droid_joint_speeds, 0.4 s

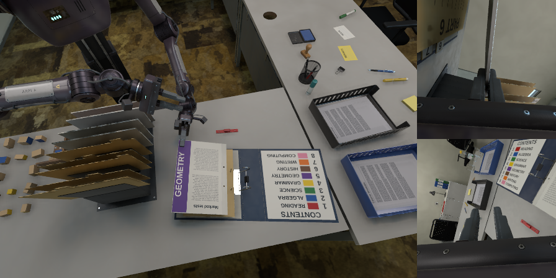R joints 65 22 -81 95 -14 -26 135, 582 168 1098, 58 72 -38, 16 -56 -81, 22. L joints 6 21 -27 65 -10 33 -61, 590 121 856, 82 -58 1, 12 18 98, 4. Torso joints 821. Base. Camera 982 62 1616, -41 20 -89, 52 85 -5

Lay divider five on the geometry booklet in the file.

[0.00, 0.01, 0.00, -0.01, 0.00, 0.01, 0.00, 0.80, 0.01, 0.00, 0.00, -0.01, 0.00, 0.00, 0.00, 1.00, 0.000, 0.000, 0.000, 0.000]
